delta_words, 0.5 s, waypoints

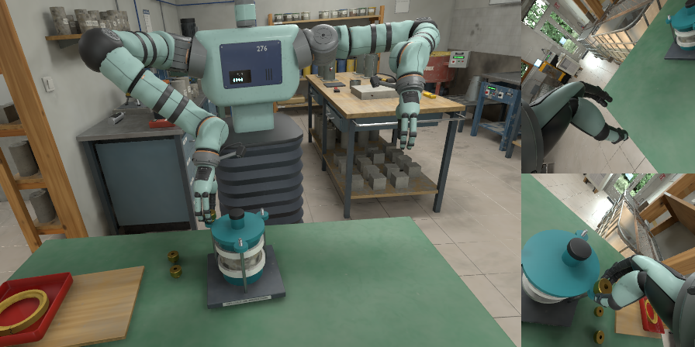R -149 399 652, 0 100 0, -22 0 -97, 23, tips 13 22 104, 20 57 105, 5 57 105. L 329 272 736, 0 100 0, 18 0 98, 56, tips 13 -5 105, 21 -73 106, 6 -73 105. Base. Camera 574, -3 42 91, 100 7 0

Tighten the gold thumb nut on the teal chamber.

R right 2 tipaway 1 ccw 40 open 8t500497500i500503500m500503500 L right 1 open 1t500500500i500500500m500500500 B500500500
